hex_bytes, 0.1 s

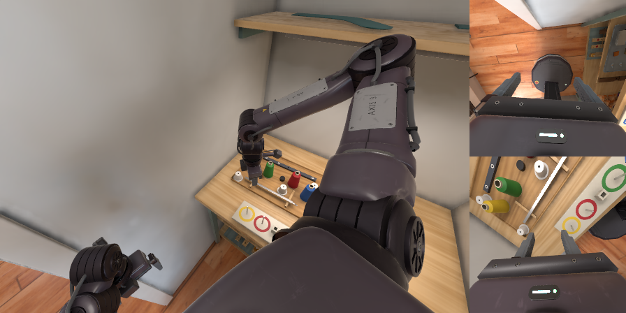R 77 557 437, 11 98 16, 12 15 -98, 54. L -275 604 87, 0 100 0, 73 0 68, 110. Base. Head -43 45. Camera 1586, 0 71 70, 100 0 0

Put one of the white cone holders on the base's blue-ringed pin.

8FD7FD89F83283E6A3816800800800800800800000800800800800800
